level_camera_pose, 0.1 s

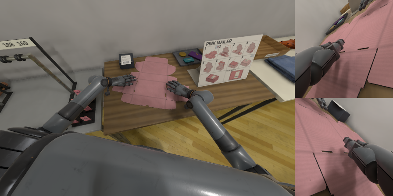R 201 596 395, -14 96 23, -49 -27 83, 28, tips 58 103 74, 33 143 97, 6 153 102, -22 144 97. L -169 599 467, 21 97 16, -77 26 -58, 28, tips 58 -103 74, 33 -142 97, 6 -153 102, -22 -144 97. Base. Head 12 58. Camera 1370, 0 85 53, 100 0 0
R550649349486596523451473583028t500500500i500500500m500500500r500500500 L458650367521597516423526442028t500500500i500500500m500500500r500500500 B500500500 E500500

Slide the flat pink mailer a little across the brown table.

R550656349485596524451472583028t500501500 L458657367521596516423527442029
